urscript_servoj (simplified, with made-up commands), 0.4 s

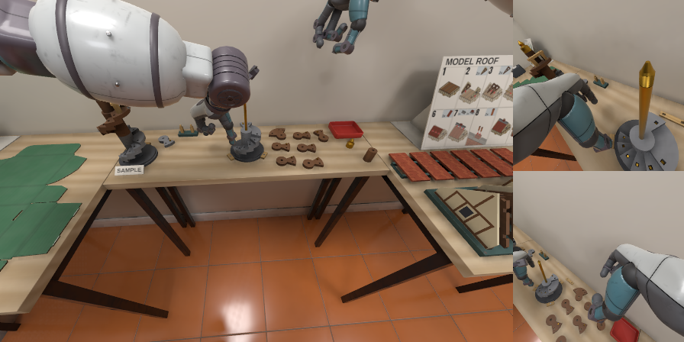R joints 143 58 -86 97 -79 67 -152, 789 -224 304, -10 28 -96, 94 34 0, 27, tips 24 25 133, 25 91 135, 9 54 93. L joints 145 32 -111 114 69 -96 144, 743 91 86, 17 -10 -98, -52 -86 0, 58, tips 22 -4 153, 22 -110 155, 9 -54 93. Torso joints 283. Base. Camera 256 -5 432, 68 -4 -73, -6 -100 0
right: servoj([2.4901, 1.0073, -1.4953, 1.6987, -1.3766, 1.1642, -2.6577])
right: rq_move(198)
right: set_thumb([0.024, 0.025, 0.133])
right: set_index([0.025, 0.091, 0.135])
right: set_middle([0.009, 0.054, 0.093])
left: servoj([2.5309, 0.5521, -1.9404, 1.9926, 1.1990, -1.6693, 2.5100])
left: rq_move(131)
left: set_thumb([0.022, -0.004, 0.153])
left: set_index([0.022, -0.110, 0.155])
left: set_middle([0.009, -0.054, 0.093])
set_torso([0.283])
set_base([0.000, 0.000, 0.0000])

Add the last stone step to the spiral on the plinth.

right: servoj([2.4882, 1.0072, -1.4966, 1.6988, -1.3772, 1.1632, -2.6581])
right: set_index([0.024, 0.091, 0.135])
right: set_middle([0.009, 0.054, 0.092])
left: servoj([2.5443, 0.7016, -2.0166, 1.9549, 1.1330, -1.5562, 2.1854])
left: rq_move(151)
left: set_thumb([0.022, -0.010, 0.153])
left: set_index([0.022, -0.105, 0.155])
left: set_middle([0.009, -0.054, 0.092])
set_torso([0.284])
set_base([0.000, 0.000, -0.0002])
